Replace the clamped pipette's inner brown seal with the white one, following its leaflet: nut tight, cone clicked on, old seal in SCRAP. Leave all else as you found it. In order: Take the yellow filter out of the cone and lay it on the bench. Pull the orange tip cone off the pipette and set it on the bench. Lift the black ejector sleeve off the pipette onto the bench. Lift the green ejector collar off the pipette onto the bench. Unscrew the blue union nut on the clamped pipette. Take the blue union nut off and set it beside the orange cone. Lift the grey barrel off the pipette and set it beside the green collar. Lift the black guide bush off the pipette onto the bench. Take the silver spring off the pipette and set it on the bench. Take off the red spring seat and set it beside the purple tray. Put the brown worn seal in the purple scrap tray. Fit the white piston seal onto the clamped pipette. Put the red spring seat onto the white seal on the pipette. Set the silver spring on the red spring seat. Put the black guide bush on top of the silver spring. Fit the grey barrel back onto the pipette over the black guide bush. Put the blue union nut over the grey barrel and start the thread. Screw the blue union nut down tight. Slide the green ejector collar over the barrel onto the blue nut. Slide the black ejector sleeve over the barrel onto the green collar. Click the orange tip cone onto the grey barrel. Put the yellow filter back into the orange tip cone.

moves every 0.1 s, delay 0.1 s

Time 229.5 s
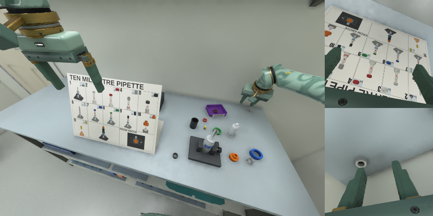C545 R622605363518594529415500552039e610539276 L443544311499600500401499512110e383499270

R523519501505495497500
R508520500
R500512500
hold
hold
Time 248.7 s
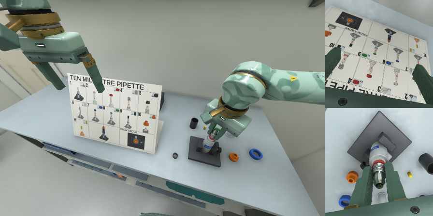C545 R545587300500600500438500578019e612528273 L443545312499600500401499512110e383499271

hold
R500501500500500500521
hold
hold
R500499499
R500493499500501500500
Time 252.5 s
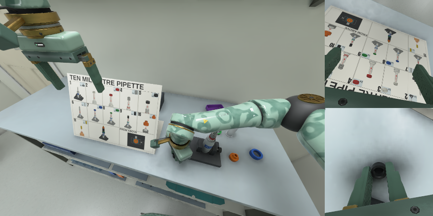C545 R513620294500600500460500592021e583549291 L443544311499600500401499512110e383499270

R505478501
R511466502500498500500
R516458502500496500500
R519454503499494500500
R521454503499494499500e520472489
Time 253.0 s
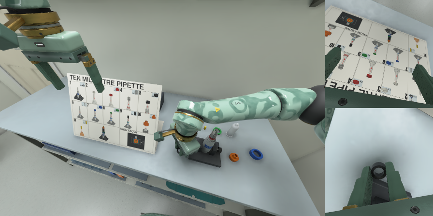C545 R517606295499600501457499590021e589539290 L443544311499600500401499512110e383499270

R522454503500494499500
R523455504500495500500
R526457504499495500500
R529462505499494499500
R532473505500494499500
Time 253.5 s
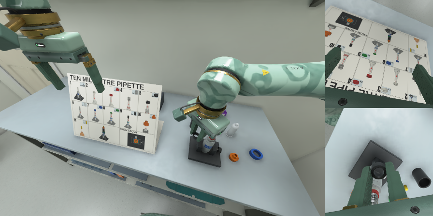C545 R530582297499600500447499585021e601524281 L443545311499600500401499512110e383499270

R533485505500494499500
R528495504500495499500
R519501503500495500500
R509502502
R503501500
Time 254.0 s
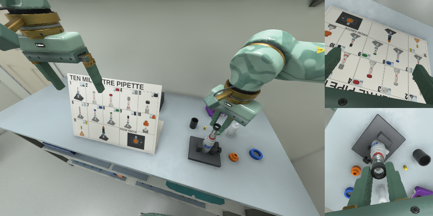C545 R544574299499600500438500579021e611520271 L443545311499600500401499512110e383499270

R500500500500500499500
hold
hold
R500510499
R500520499
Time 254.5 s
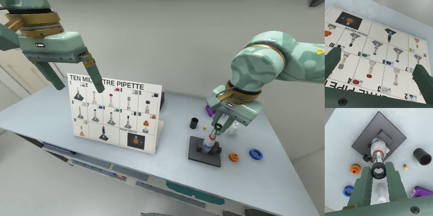C545 R545575300500600500438500578021e612520271 L443545311499600500401499512110e383499270

R501519499
R501513499
R500506499
hold
hold
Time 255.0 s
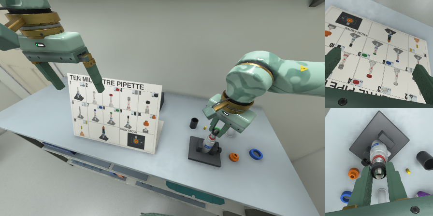C545 R545582300500600500438500578021e612524272 L443545311499600500401499512110e383499271

R500501499499500500519
hold
hold
hold
R500498500
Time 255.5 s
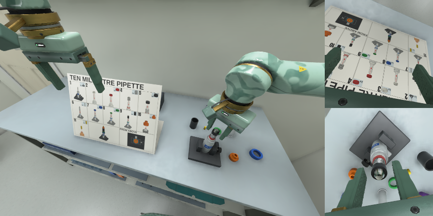C545 R545583299500600499438501578040e612524272 L443545311499600500401499512110e383499270

R500490500
R503483501501500500507
R513489507
R525499514
R536510520
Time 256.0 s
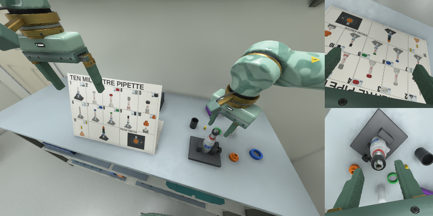C545 R548578301500600500438500578047e614522270 L443545311499600500401499512110e384499271

R541518523
R543522524
R543522524
R542522523500500499500
R539521521
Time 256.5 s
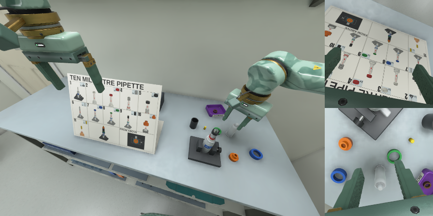C545 R569587313499600500438500578047e621527262 L443545311499600500401499512110e383499270

R530517516
R519512510
R509506505
hold
hold
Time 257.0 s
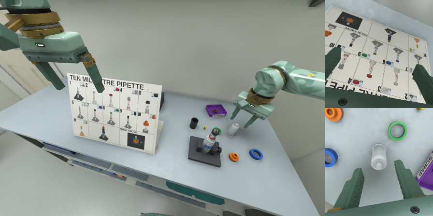C545 R583595321500600500438500578047e622531261 L443545311499600500401499512110e383499270

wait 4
R499499500
hold
hold
hold
R501505499
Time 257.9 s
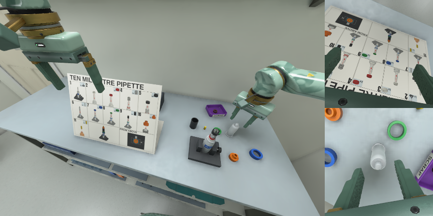C545 R583595321500600500438500578047e622531261 L443545311499600500401499512110e383499270

R501512499
R501524499
R500533499
R500534499
R500528499
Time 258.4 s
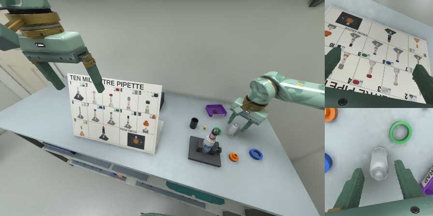C545 R583605321500600500438500578047e622536262 L443545311499600500401499512110e383499270

R500517499
R500508499
R500503500
hold
hold
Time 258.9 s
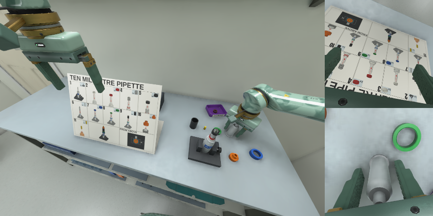C545 R583614321500600500438500578047e622540263 L443545311499600500401499512110e383499270

R500499499500499500460
R500499499500499500460
R500500499500500500460
R500500500500501500490
R500500500500500500490
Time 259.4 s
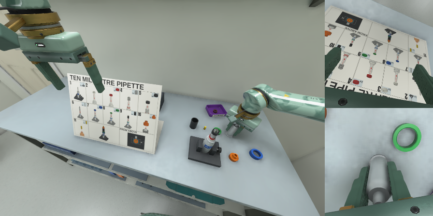C545 R583614321500600500438500578027e622540263 L443545311499600500401499512110e383499270

R500500500500500500490
hold
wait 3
R499487499
R498472498
R492459495
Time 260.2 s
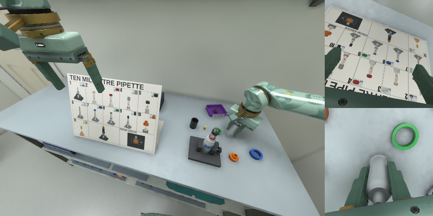C545 R583610321500600500438500578027e622539263 L443545311499600500401499512110e383499270

R486451492
R479450489
R473453486
R468457482
R465460480
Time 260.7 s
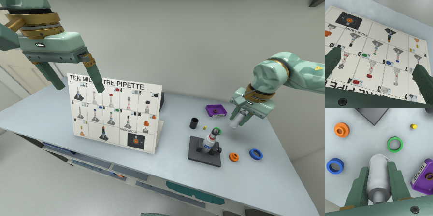C545 R572585315500600500438500578027e622528261 L443545311499600500401499512110e383499270

R462464478
R460467477500500501500
R459474476
R460482477
R470494483
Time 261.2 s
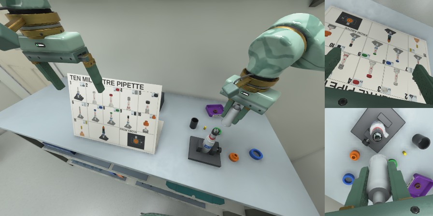C545 R552569303500600501438500578027e616519266 L443545311499600500401499512110e383499271

R482503489
R492505495
hold
hold
hold
R500506499
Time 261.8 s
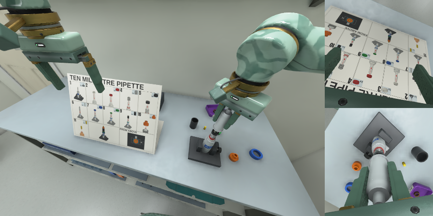C545 R545569299500600500438500578027e612518270 L443545311499600500401499512110e383499270

R500512499
R500513500
R500511500
R499507499
hold
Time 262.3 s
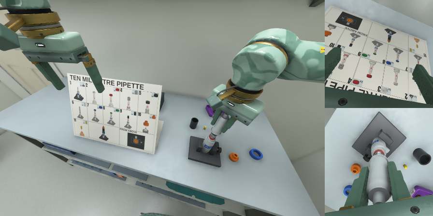C545 R545575299500600500438500578027e612521271 L443545311499600500401499512110e383499270

hold
hold
R500508500
R500517500
R500523499
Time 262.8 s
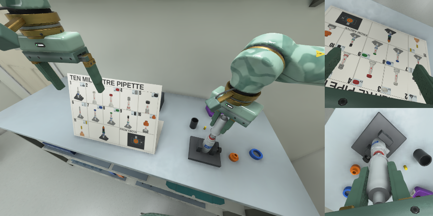C545 R545576299500600500438500578027e612522272 L443545311499600500401499512110e383499271

R501522499
R500516499
R500510499
hold
R500501500
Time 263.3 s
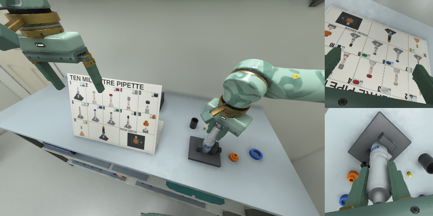C545 R545586299500600500438500578027e612527273 L443545311499600500401499512110e383499270

hold
hold
R500500500500500500521
hold
hold
R500500499
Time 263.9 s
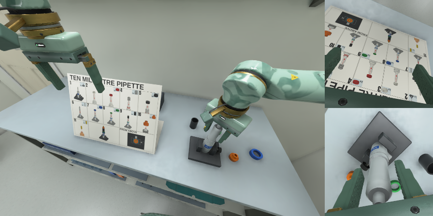C545 R545587299500600500438500578048e612527273 L443545311499600500401499512110e383499270

R500494499
R500483500
R500470500
R501459499
R509459499500500500510
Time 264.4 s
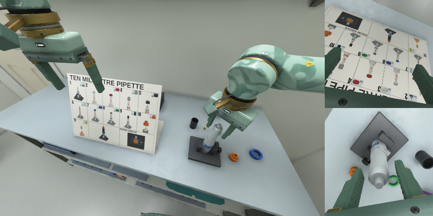C545 R545577299500600500438500578048e612524272 L443545311499600500401499512110e383499270

R521469498
R533483498
R543497497
R546511496
R544523496
